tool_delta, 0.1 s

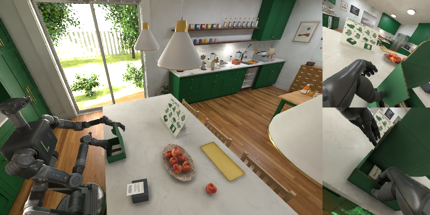R -529 991 882, 14 99 5, 92 -15 36, 0, tips 14 39 124, 21 52 124, 4 52 125, -13 52 122, -28 53 109. L -431 909 1026, 45 46 -76, -88 10 -46, 60, tips 14 -11 124, 21 -86 125, 4 -85 126, -12 -86 122, -27 -89 109. Base. Camera 1042, -1 53 85, 100 1 0

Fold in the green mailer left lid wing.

R500498511501500501500t503518493i499494497m501494497r501497499l501498500 L502501505500500500506t503506500i500500500m500500500r500500500l500500500 B500500500
